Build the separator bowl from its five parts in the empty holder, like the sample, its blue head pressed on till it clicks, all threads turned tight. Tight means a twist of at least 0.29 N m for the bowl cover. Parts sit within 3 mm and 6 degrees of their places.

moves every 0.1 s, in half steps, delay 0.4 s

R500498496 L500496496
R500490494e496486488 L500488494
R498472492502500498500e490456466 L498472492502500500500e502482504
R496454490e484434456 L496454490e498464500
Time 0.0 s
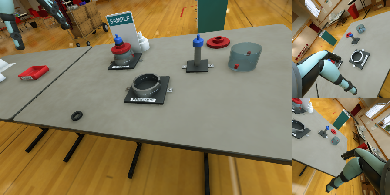C542 R535517269500600500555500584080t513490603i518589604m503590605e587492217 L444513324500600500445500416081t513510603i518411604m503410605e384523285 E535525

R496444490502500500500e482428458 L496442488502500498500e498450496
R498444494e484434464 L500442492e502446496
R504454500e486444474 L504452500e500448496
R506462504e490450480 L506460504e498450492
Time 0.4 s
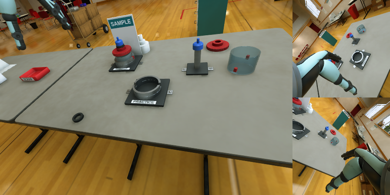C541 R536517270501600500555499583080t513490603i518589604m503590605e586491215 L445513325500600501445501417081t513510603i518411604m503410605e385525288 E535525

R506470504500500502500e492454484 L506470504500500502500e494454490
R504486502e496466490 L504486504498500502500e492466492
R504498500500500500500e500486498 L502496500
hold
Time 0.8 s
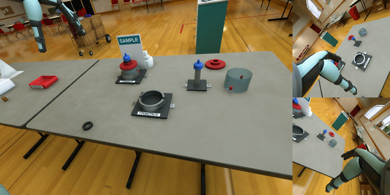C538 R540520276501600501556499583080t513490603i518589604m503590605e587489213 L450516332501600501444501417081t513510603i518411604m503410605e390527295 E535525

hold
hold
hold
R498496494500500502500
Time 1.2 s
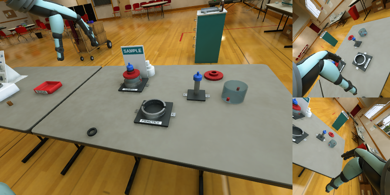C536 R544526281500600500557500583080t513490603i518589604m503590605e588491214 L455522338500600500443500418081t513510603i518411604m503410605e392529298 E535525

R494500496500500506500
R490508498498500516500
R484516500497500526500e518518509
R476522501495500536500e522524509
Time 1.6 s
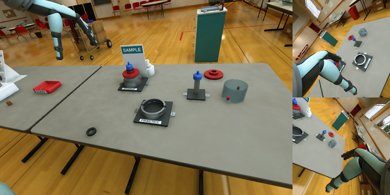C537 R544525281500600500556500583080t513490603i518589604m503590605e588490213 L454522337500600500443500418081t513510603i518411604m503410605e392529298 E535525

R466524497491502548500e530534511
R458522493490504560500e538544513
R452514493486508572500e544552513
R448502491482514585500e548562511
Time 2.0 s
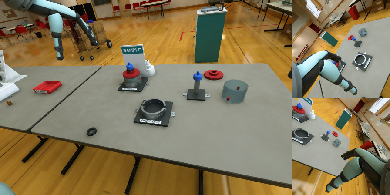C536 R540529281485599498556510582080t513490603i518589604m503590605e591493215 L454522337500600500443500418081t513510603i518411604m503410605e392529298 E535525

R450486489477522597500e552572505
R460466491467528607500e554582501
R476444497457534615500e552586495
R502424506447540623500e552594485
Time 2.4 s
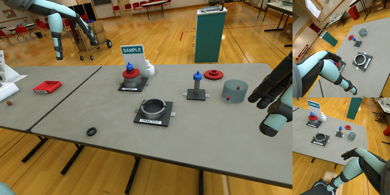C536 R529533280441580490547544577080t513490603i518589604m503590605e598501217 L454522337500600500443500418081t513510603i518411604m503410605e392529298 E535525

R537412519438544630500e549600475
R579408532428546636500
R619416543422546642500
R657436548418544646500
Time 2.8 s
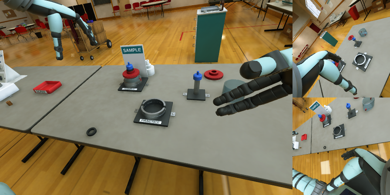C537 R520522280401510497507586550080t513490603i518589604m503590605e609517217 L454522337500600500443500418081t513510603i518411604m503410605e392529298 E535525

R689462547416540650500
R707496538418538652500
R711534524422538652500
R700570505426536650500
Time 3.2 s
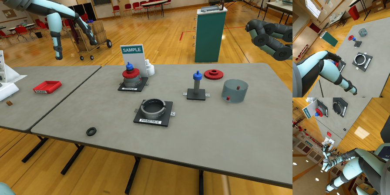C537 R536503288431440539439578513080t513490603i518589604m503590605e618537210 L454521337500600500443500418081t513510603i518411604m503410605e392529298 E535525

R680600481432536646500
R651620460438540638500e496542440
R622632441441544628500e493540446
R594632425447546615500e491528448
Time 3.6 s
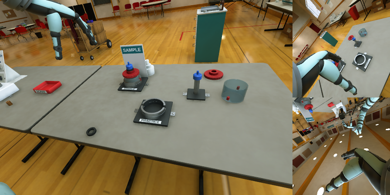C537 R587504301528467590405475520080t513490603i518589604m503590605e622552196 L454521337500600500443500418081t513510603i518411604m503410605e392529298 E535525

R572620414451548601500e491518452
R555604406454548583500e491512460
R545584403458548567500e493506466
R539566405461546555500e493502472
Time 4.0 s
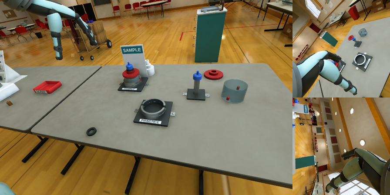C536 R619534292544551574472429565080t513490603i518589604m503590605e621561182 L454522337500600500443500418081t513510603i518411604m503410605e392529298 E535525

R534552409465544543500e493500478
R530536413469540533500e493498478
R526528419473536525500e496498484
R522518427475530519500e498496488
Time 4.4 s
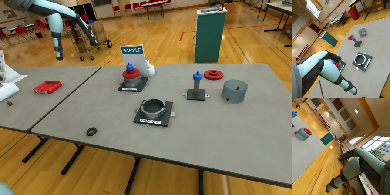C536 R630555274524587542529452583080t513490603i518589604m503590605e620564172 L454522337500600500443500418081t513510603i518411604m503410605e392529298 E535525

R518512437478524515500e498496490
R515508450482520510500e498496492
R509504460486516506500e500496498
R505500470490512502500e500498496
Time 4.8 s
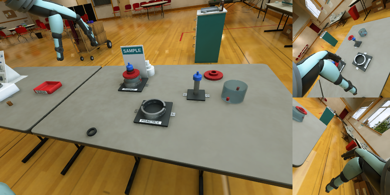C536 R637566255508598516562483577080t513490603i518589604m503590605e618566167 L454522338500600500443500418081t513510603i518411604m503410605e392529298 E535525

R504498484494506502500e500496498
hold
R498498496
hold
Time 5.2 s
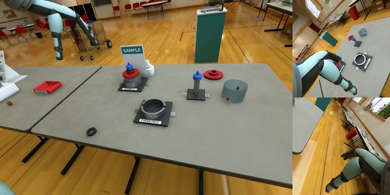C536 R640568242500600502575499567080t513490603i518589604m503590605e617565164 L454521337500600500443500418081t513510603i518411604m503410605e392528298 E535525

hold
hold
hold
hold
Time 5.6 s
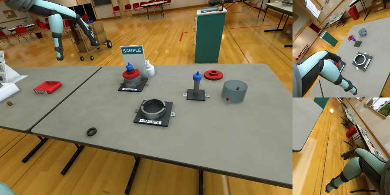C536 R641569241500600500576500565080t513490603i518589604m503590605e617565164 L454522338500600500443500418081t513510603i518411604m503410605e392529298 E535525

R498494496
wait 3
B503499502
B512497507
B526494514
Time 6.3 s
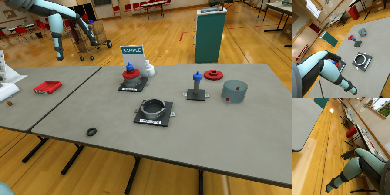C536 R641569241500600500576500565080t513490603i518589604m503590605e617565163 L454522338500600500443500418081t513510603i518411604m503410605e392529298 E535525

B539491522
B548490527
B554489531
B557488532
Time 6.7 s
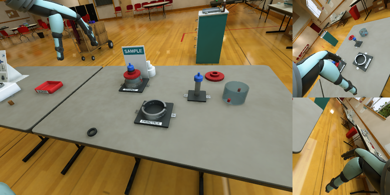C536 R641568241500600500576500565080t513490603i518589604m503590605e617565163 L455522338501600500443501418081t513510603i518411604m503410605e393529299 E535525

B554488530
B548489527
B537492521
B524495514
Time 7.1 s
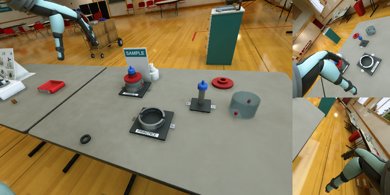C536 R641569241499600500576501565080t513490603i518589604m503590605e614565160 L455522338500600500443500418081t513510603i518411604m503410605e390529297 E535525

L490496492 B510498506
hold
hold
hold
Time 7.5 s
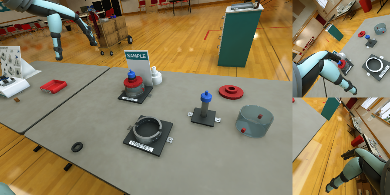C537 R640569240499600499576501565080t513490603i518589604m503590605e614564160 L454522337500600500443500418081t513510603i518411604m503410605e389529296 E535525

hold
hold
hold
hold
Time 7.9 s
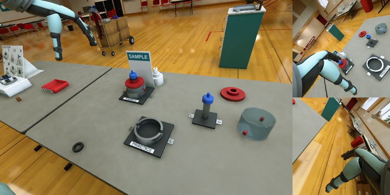C536 R640568241500600500576500565080t513490603i518589604m503590605e618565164 L454522337500600500443500418081t513510603i518411604m503410605e392529299 E535525

hold
hold
hold
Lt500503499i500496498m500498499
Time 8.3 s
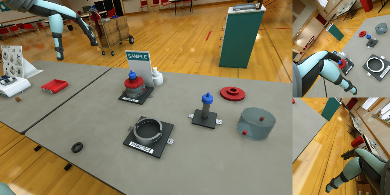C536 R640569241500600500576501565080t513490603i518589604m503590605e617565163 L454522337500600500443500418081t513510603i518411604m503410605e391529298 E535525

Lt500510495i500489494m500493496
Lt498515491i500484490m500487492
Lt500517488i500483488m500486491
Lt500512490i500487490m500486490
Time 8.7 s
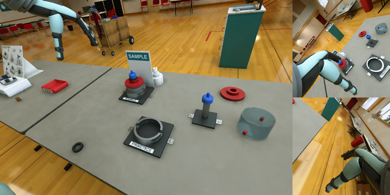C536 R641569241500600500576500565080t513490603i518589604m503590605e617565163 L454522338500600500443500418081t513510603i518411604m503410605e392529298 E535525

Li500492492
Lm500495495
Li500498498m500498498
hold
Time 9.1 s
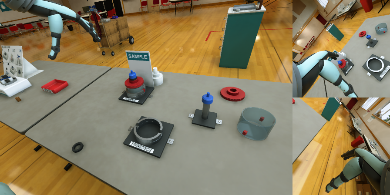C536 R641569241500600500576500565080t513490603i518589604m503590605e617565163 L454522338500600500443500418081t512527593i518395596m503397597e392529298 E535525

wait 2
Le506504510
hold
Le506506510
hold
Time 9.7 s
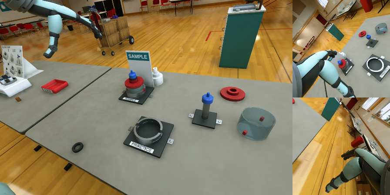C536 R641569241500600500576500565080t513490603i518589604m503590605e617565163 L454522338500600500443500418081t512531589i518390590m503390591e392529298 E535525

Le506508512
hold
Le508508514
Le510512518
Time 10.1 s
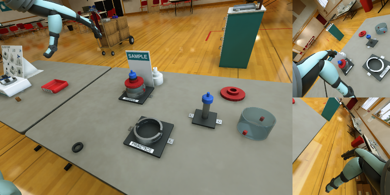C536 R640568241500600500576500565080t513490603i518589604m503590605e617565163 L454522338500600500443500418081t512531589i518390590m503390591e392530300 E535525

Le513512520
Li500502501e515514522
L510504496t500494505i500506505m500506505
L528512495500502500500t500489509m500511509e510504512
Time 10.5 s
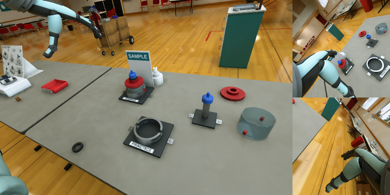C536 R640568241500600500576500565080t513490603i518589604m503590605e617565163 L454522338500600500443500418081t512531589i518390590m503390591e394532302 E535525

L550524495500506500500i500505504m500505504
L572536496500508500500i500506504m500505504
L584544496500508498500t501500499m500502500e529498525
L590544496502510498500t501490503i500513505m500508502e547520549
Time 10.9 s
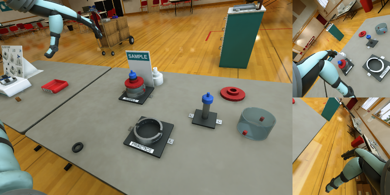C536 R641569241500600500576500565080t513490603i518589604m503590605e617565163 L456522337500600500443500418081t512530590i518392591m503391592e396534306 E535525

L594544495502510498500t500501499i500502501m500502501e568532562
L596546493500510498500i500499500e580536562
L596546493500510498500e580536554
L594546493500510496500t500500501i500499500m500500501e581538546
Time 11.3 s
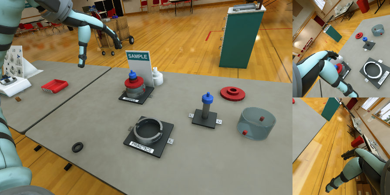C536 R640568241500600500576500565080t513490603i518589604m503590605e617565163 L470530337499600499440499420081t513521598i518399597m503399598e400533309 E535525

L592544492500508496500t501485505i500511504m500507502e587546542
L592546494500508498500t500500501i500499500m500499500e591548536
L592546495502510498500t500503498i500497499m500498499
L594548495502510498500
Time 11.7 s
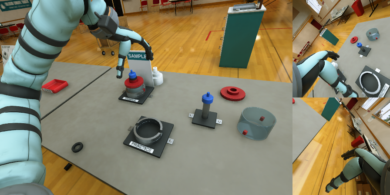C537 R640568241500600500576501565080t513490603i518589604m503590605e617564163 L491541337499600500434499425081t513521597i518401598m503401599e415539321 E535525

L592548493500508498500
L592546493500508498500
L592546495500510498500e590558498
L592548495500510498500
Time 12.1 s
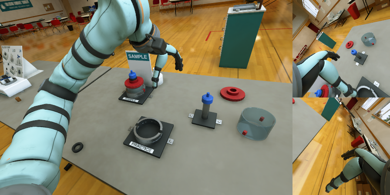C536 R640569241500600500576500565080t513490603i518589604m503590605e617565163 L511551337499600500429499430081t513517600i518402599m503402600e433547330 E535525

L590550496502508498500
L590548496502508496500
L590546496500508496500
L592548497500508498500
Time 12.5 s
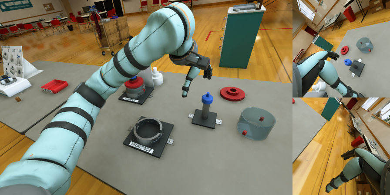C536 R640569241500600500576500565080t513490603i518589604m503590605e617565163 L532562336499600500424499435081t513520598i518401598m503400599e452556331 E535525

L590548498502508498500
L590548496502510498500
L590548496500510496500
L586546498500508496500
